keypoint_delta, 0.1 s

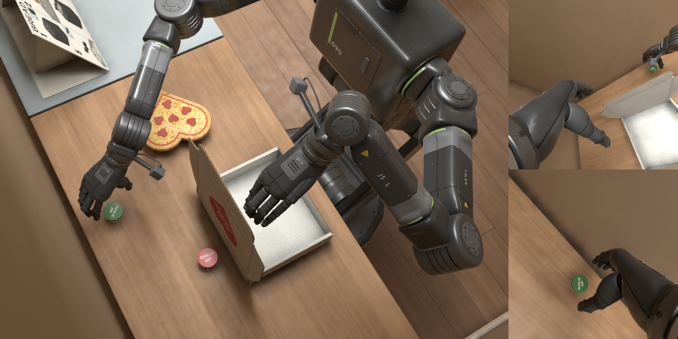R -242 1371 529, 0 100 0, -69 1 -72, 88, tips 15 -4 124, 21 99 126, 4 98 125, -12 99 122, -28 99 105. L 111 1027 423, 0 100 0, 82 0 57, 96, tips 15 12 123, 21 -106 124, 4 -106 125, -13 -107 122, -28 -104 102. Base. Camera 1464, 6 91 41, 100 -7 0

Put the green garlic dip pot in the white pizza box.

R498503495502501502495499496t500500500i500500500r500500500l500500500 L500500500500500500500500500 B500500500
